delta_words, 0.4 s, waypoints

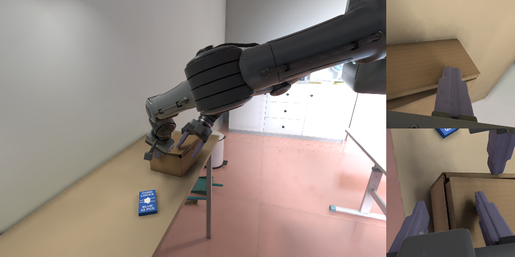R -35 381 761, -57 71 -41, -82 -47 34, 63. L -146 384 737, -22 81 54, -83 -45 34, 0. Base. Camera 478, -1 35 94, 100 2 0

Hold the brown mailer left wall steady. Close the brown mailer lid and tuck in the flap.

R right 3 down 21 near 1 tipright 1 close 1 L right 2 down 11 near 2 tipnear 1 B500500500
